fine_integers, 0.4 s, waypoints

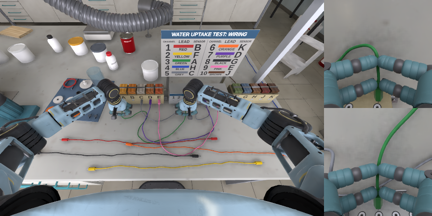R 504 -129 24, 9 0 -100, 0 100 0, 0, tips 19 -7 109, 19 7 109, -19 9 109, -19 -9 109. L 504 222 23, 8 0 -100, 0 100 0, 0, tips 19 6 109, 19 -8 109, -19 -8 109, -19 9 109. Base. Head 0 56. Camera 125 1 643, 55 0 -83, 0 -100 0
50443,-12886,2402,19,30507,-55,0,1857,-676,10898,1857,711,10904,-1857,853,10913,-1857,-871,10910,50356,22169,2331,-51,30574,-11,0,1857,606,10937,1857,-780,10928,-1857,-830,10916,-1857,918,10873,0,0,0,8,9806

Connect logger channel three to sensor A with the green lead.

51077,-12849,2536,18,30511,-53,0,1857,-459,10769,1857,380,10681,-1857,439,10610,-1857,-458,10610,50893,22146,2397,213,30497,-15,0,1857,331,10774,1857,-426,10674,-1857,-500,10687,-1857,576,10652,20,1,3,28,9787
